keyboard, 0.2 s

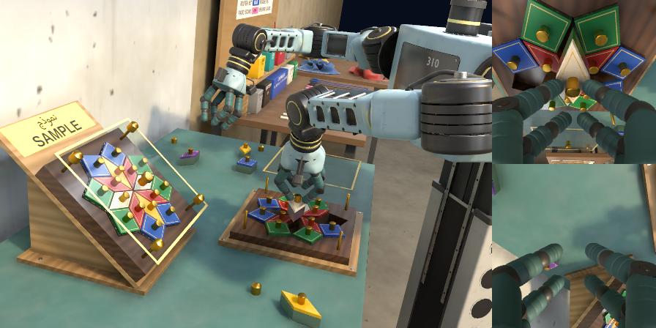R -41 349 1195, -30 91 -30, 70 0 -71, 21, tips 18 -18 131, 19 19 131, -19 18 132, -19 -19 131. L 154 408 948, 8 91 41, -98 0 20, 17, tips 18 15 131, 19 -18 132, -19 -10 129, -19 11 129. Base. Camera 522, 4 36 93, 99 -10 0

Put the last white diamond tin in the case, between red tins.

R> x1 L> d2 f15 w3 e1 x15
